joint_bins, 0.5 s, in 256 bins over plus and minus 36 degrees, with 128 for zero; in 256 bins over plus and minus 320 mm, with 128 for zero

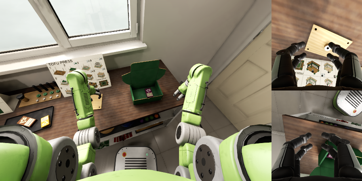R joints 19 -21 87 52 121 150 -21, 478 -320 140, 9 2 -100, -52 85 -3, 27, tips 18 -21 147, 18 21 147, -18 21 146, -18 -21 147. L joints 16 -17 66 74 115 151 39, 479 322 113, 14 7 -99, -48 88 0, 62, tips 19 39 146, 18 -39 147, -18 -39 146, -18 39 147. Torso joints 685. Base. Head 0 54. Camera 106 0 722, 59 0 -81, 0 -100 0

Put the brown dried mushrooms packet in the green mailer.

128 128 128 128 128 128 128 54 128 128 128 128 128 128 128 128 128 128 128 128 186 142 112 129 141 116 123 126 128 128 128 128 128 128 128 128 128 128 128 128 128 128 128 128 128 128
